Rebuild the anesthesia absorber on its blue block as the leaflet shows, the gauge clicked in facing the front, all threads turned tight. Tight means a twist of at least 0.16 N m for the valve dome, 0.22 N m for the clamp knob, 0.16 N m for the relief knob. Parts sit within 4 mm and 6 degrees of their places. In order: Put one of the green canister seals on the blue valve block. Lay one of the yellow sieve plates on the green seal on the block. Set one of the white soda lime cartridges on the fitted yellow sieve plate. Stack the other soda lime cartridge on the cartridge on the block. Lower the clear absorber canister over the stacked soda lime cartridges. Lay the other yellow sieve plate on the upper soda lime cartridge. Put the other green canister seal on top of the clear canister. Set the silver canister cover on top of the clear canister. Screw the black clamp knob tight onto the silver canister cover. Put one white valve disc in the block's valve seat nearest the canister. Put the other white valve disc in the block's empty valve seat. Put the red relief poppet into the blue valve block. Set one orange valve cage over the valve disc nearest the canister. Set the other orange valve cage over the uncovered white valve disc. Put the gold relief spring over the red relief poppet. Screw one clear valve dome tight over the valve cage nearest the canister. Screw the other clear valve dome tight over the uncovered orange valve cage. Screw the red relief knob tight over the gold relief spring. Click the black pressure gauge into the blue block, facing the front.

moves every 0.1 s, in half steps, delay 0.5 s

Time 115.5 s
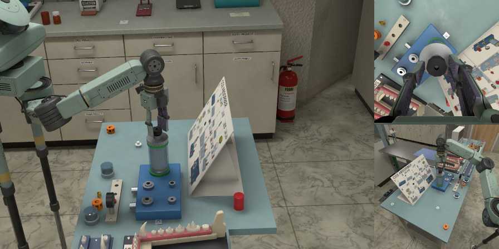C531 R465719617500600500562500578045e383693601

R500500500500526500500
R500500500500572500500
R500500500500606500500
R500500500500618500500e484470508
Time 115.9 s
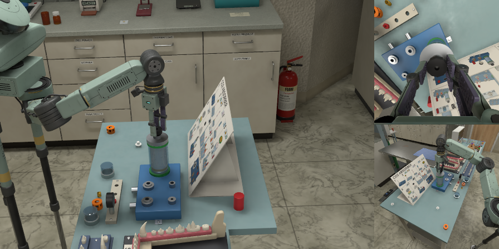C531 R465719617500600500543500590036e383693601

R500500500500622500500
R500500500500620500500
R502500501499620502500
R503500500499622502500
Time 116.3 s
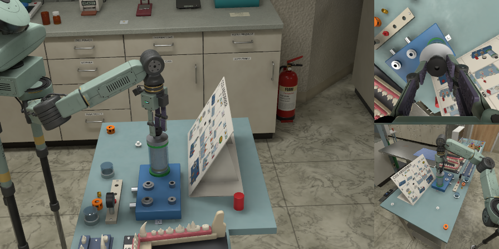C531 R465719617500600500563500578035e383692601

R501500498500620500500e498492503
R501500498500622500500e501502498
R501500498500622500500e504506498
R501500498500620500500
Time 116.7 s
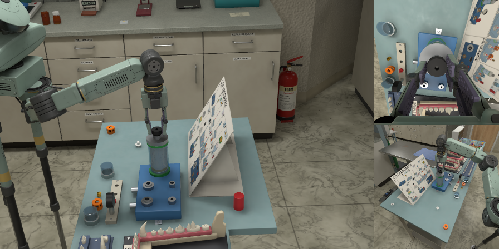C531 R465719617500600500600500504035e380686603

R501500498500622500500e503502500
R501500498500622500500
R501500498499620502500e504506498
R501500498499622502500
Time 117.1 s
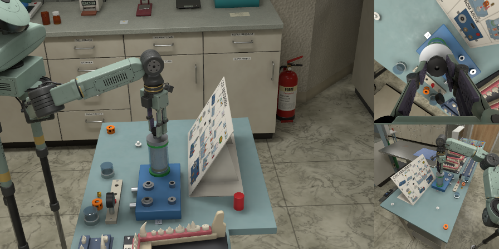C531 R465719617500600500567500426035e379683604

R501500498500620500500e501504498
R500500497498622499500e500498500
R500500497499622502500e504506498
R500500497499622502500e499498502
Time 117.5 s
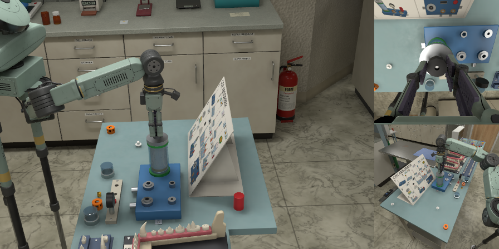C531 R465719618500600500488500401035e379683604

R500500497499622502500e503504500
R500500497499622502500e502498501
R498500499499622502500
R498500499499622502500e496482509
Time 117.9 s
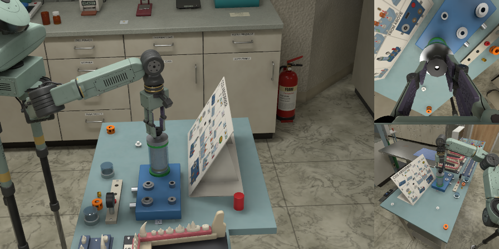C531 R465719618500600500417500445035e379683604

R498500499499594502500e502500501
R498500499500548500500
R498500499500514500500
hold
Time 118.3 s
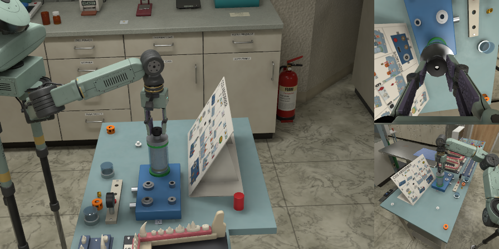C531 R465719617500600500404500528035e379684604

hold
R498500499500500500510
R498500499500500500509
hold
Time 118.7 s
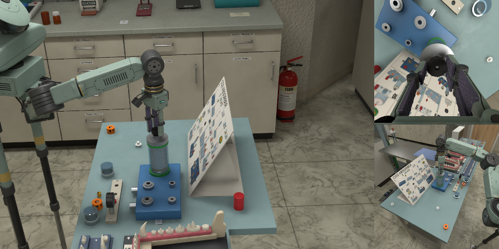C531 R465719617500600500441500580035e379682604

R502500501
R502500501500472500500
R500500500500426500500
R500500500500392500500
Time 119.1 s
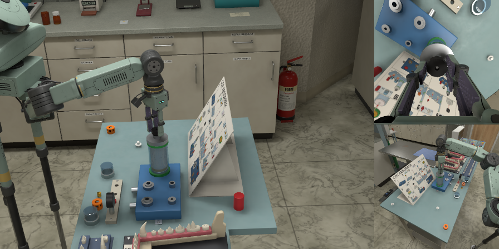C531 R465719617500600500442500581038e379682604

R500500500500382500500
R502500501500378500500
R500500500500378500500
R500502500500380500500e516530492
